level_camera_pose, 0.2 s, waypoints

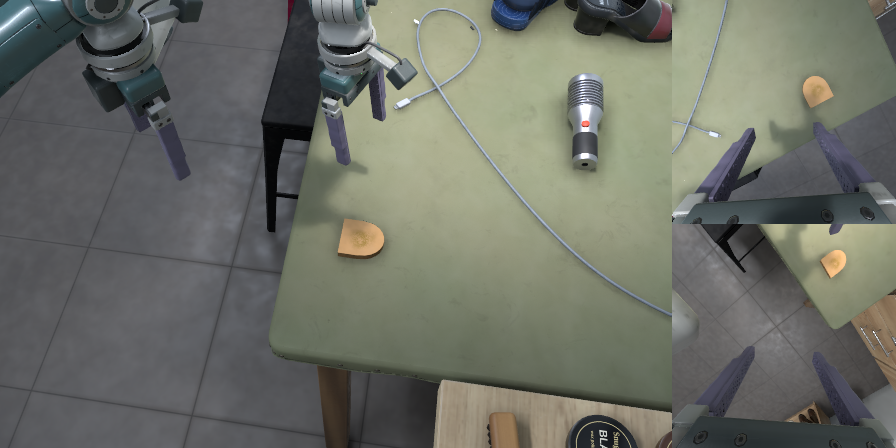R -211 607 479, 2 100 1, 62 -1 -79, 80. L 26 723 586, 12 99 -5, -56 3 -83, 80. Camera 1569, -1 85 52, 100 1 0
R447652370502600501562499421080 L506681397512599495444503417080

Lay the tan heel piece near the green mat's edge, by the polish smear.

L503688388520598493457502410080
